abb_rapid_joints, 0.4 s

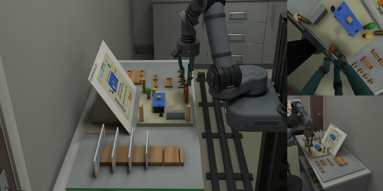R joints -43 111 20 113 -14 55 6, 301 -193 129, 1 0 -100, 100 2 1, 23. Torso joints 703. Base. Camera 342 1436 958, 9 -87 -48, -100 -8 -4
MoveAbsJ [-43.4,111.1,20.1,113.0,-13.7,54.7,5.8], vmax, fine, tool0;
g_MoveTo 22.9;
Set_torso [702.6];
Set_base [0.0,0.0,0.0];

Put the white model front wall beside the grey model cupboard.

MoveAbsJ [-55.4,109.8,15.3,117.8,-13.4,54.8,19.0], vmax, fine, tool0;
g_MoveTo 27.9;
